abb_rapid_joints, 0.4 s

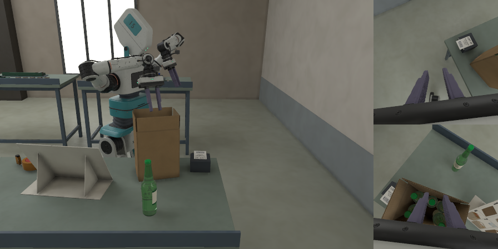R joints 133 56 -111 111 94 -95 85, 471 -323 1150, 32 -22 -92, -57 -82 0, 38. L joints 147 30 -104 121 118 -84 97, 362 106 1188, 38 8 -92, 22 -98 1, 38. Torso joints 396. Base. Camera 1295 -1545 1592, -44 83 -34, 88 47 1
T_ROB_R: MoveAbsJ [133.3,56.5,-111.0,111.3,93.8,-94.8,84.6], vmax, fine, tool0;
T_ROB_R: g_MoveTo 38.0;
T_ROB_L: MoveAbsJ [147.3,29.8,-103.8,121.0,117.9,-83.8,96.7], vmax, fine, tool0;
T_ROB_L: g_MoveTo 38.0;
Set_torso [396.1];
Set_base [0.0,0.0,0.0];

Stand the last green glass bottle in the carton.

T_ROB_R: MoveAbsJ [130.3,62.9,-112.1,98.2,88.3,-92.1,64.8], vmax, fine, tool0;
T_ROB_R: g_MoveTo 38.5;
T_ROB_L: MoveAbsJ [147.4,29.8,-103.8,121.0,117.9,-83.9,96.6], vmax, fine, tool0;
